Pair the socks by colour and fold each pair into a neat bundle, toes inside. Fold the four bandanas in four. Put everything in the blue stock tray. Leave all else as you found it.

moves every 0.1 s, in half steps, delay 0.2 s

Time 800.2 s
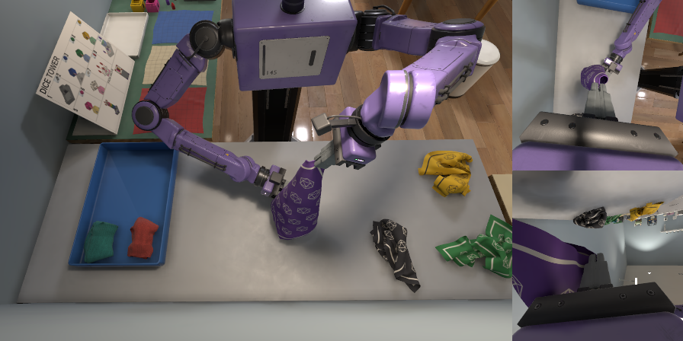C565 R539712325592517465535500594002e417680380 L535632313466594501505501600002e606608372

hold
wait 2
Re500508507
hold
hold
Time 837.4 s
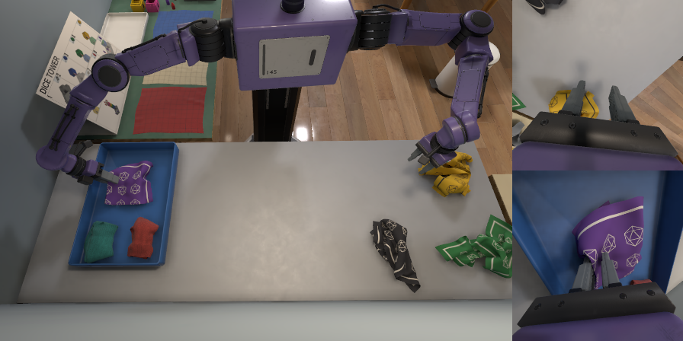C565 R366739348545589500589455501018e398649394 L637712350500600500455500589045e661646430

R496506501
hold
hold
hold
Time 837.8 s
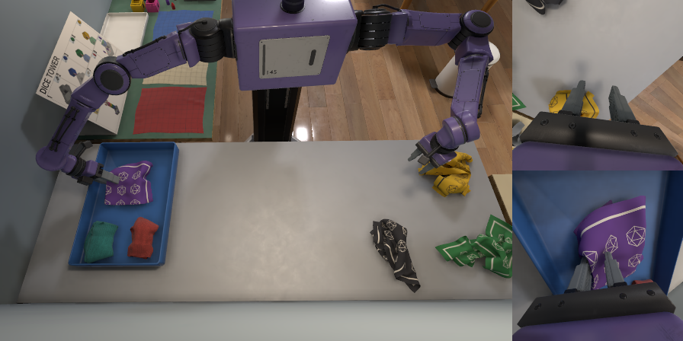C565 R366740348545589500589455501027e399650393 L637712350500600500455500589045e661646430

hold
R494488502501500504503
R487474502500500507507
R480452502499500513500
R483440504501500516503
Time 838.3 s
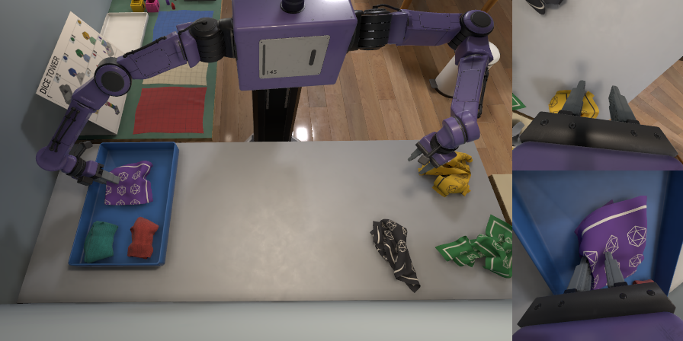C565 R365740348544590500590456501034e398649394 L637712350500600500455500589045e661646430

R496436501500500517500
R509440496501500519500e476544616
R520440491499498520500e487570611
R526432489500500524500e497574594
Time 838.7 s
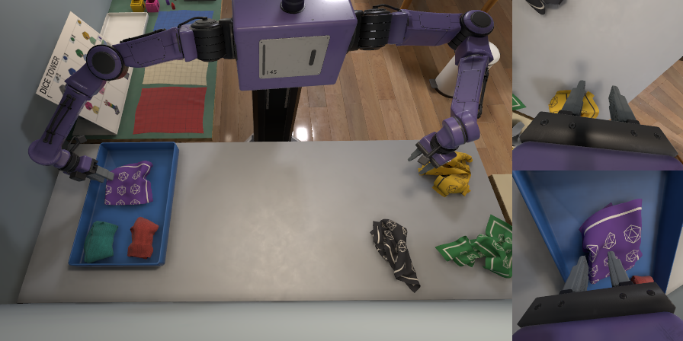C565 R362730349537593501593463500037e394647408 L637712350500600500455500589045e661646430

R530424491499500527500
R538422495499502527503
R545428498499500527500
R549436500500500524500
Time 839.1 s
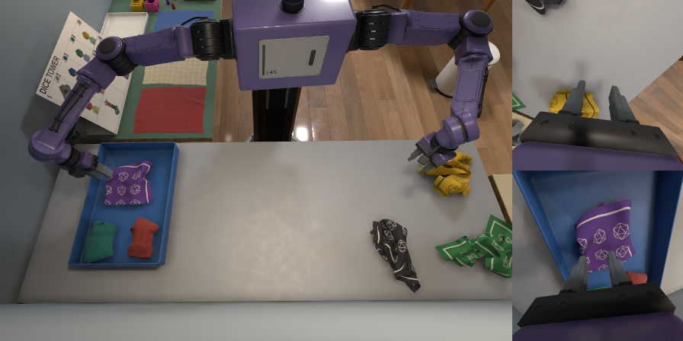C565 R367720347524597500597476501037e394657422 L637712350500600500455500589045e661646430

R549446500500500522500
R543458499501500516500
R534470500502500510500
hold
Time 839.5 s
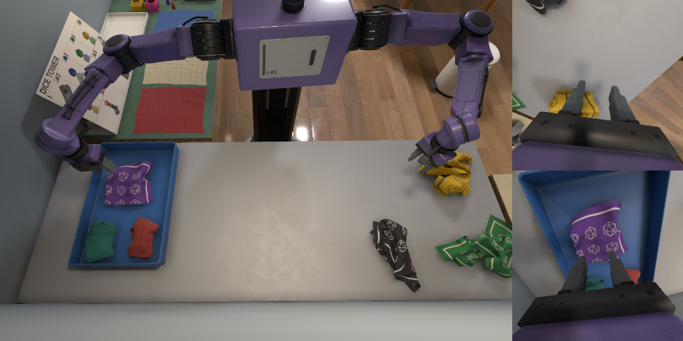C565 R375710347510599499599490501040e394660428 L637712350500600500455500589045e661646430

R510494500501500502500
hold
hold
hold
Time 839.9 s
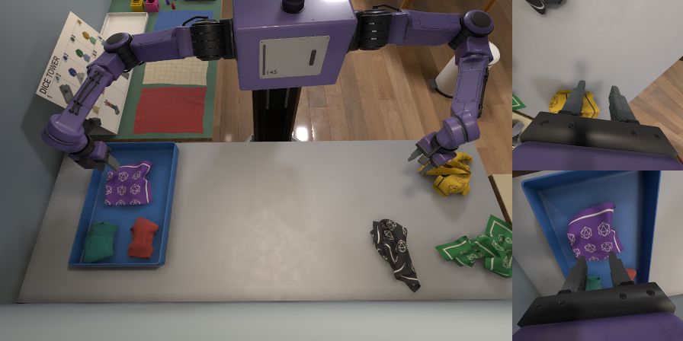C565 R378707347507600500600493500040e394659428 L637712350500600500455500589045e661646430

R490508500
R480518499
R466532500
R454544500499500503500
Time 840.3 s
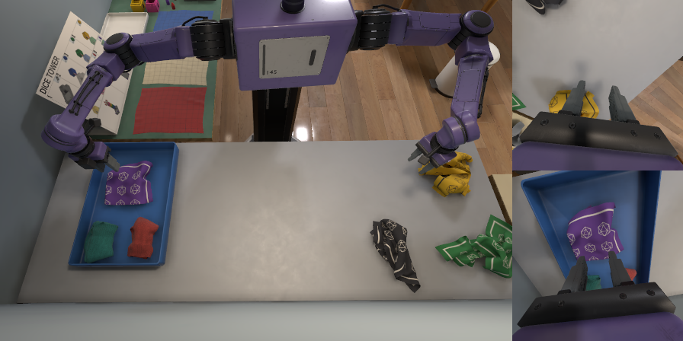C565 R377708347507600500600493500040e394659428 L637712350500600500455500589045e661646430

R448556499501500504500
R448564499e500506483
R452570501499500506500e500506486
R457572501499500506500e501506487
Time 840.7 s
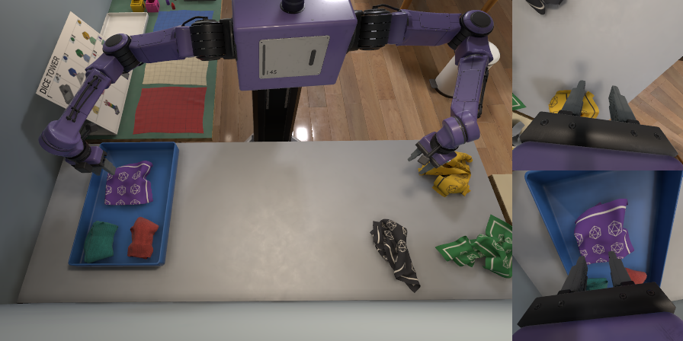C565 R370716347506600500600494500040e394659426 L637712350500600500455500589045e661646430

R462578502498500508500
R470580502500500510500
R478580500
R487574499
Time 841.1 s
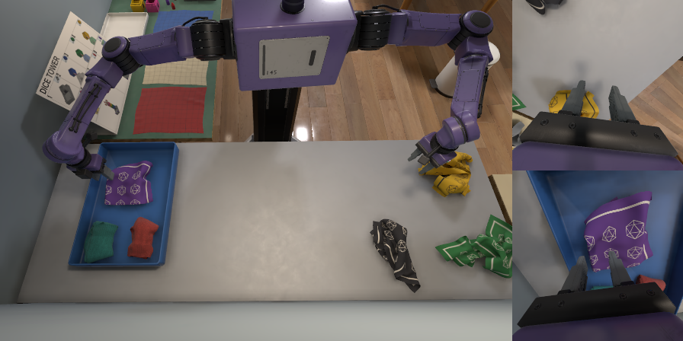C565 R363728347502600500600498500040e394659423 L637712350500600500455500589045e661647430

R493562500
R497548499
R498530501
R498516501498500501500
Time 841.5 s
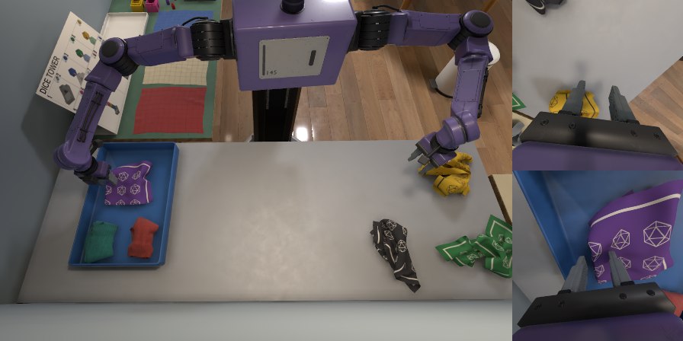C565 R362739347500600501600500500040e394657419 L637712350500600500455500589045e661647430

hold
hold
hold
R500500500500500500491
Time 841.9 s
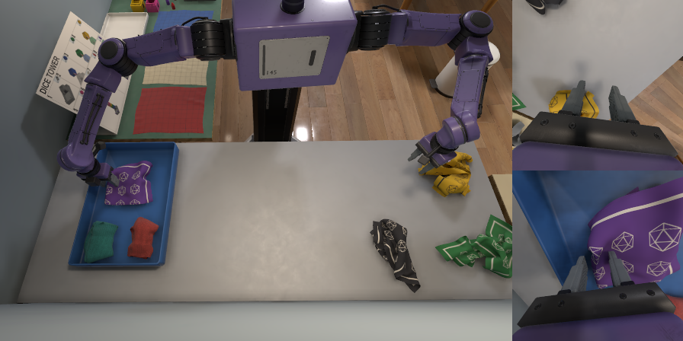C565 R361741347500600500600500500040e394657419 L637712350500600500455500589045e661647430

hold
R500500500500500500493
hold
hold
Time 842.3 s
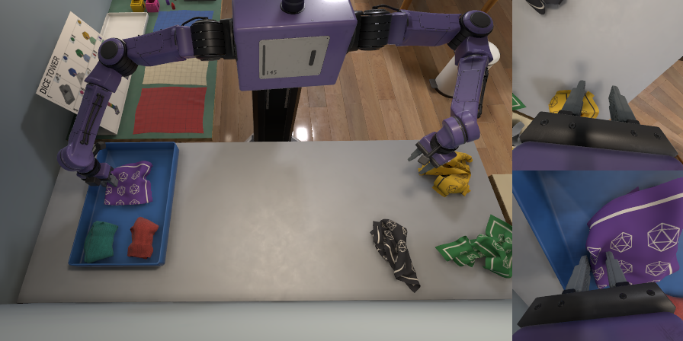C565 R361741347500600500600500500024e394657419 L637712350500600500455500589045e661647430

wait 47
R500500500500500500490
R500500500500500500490
hold
hold
R500498500500500500494
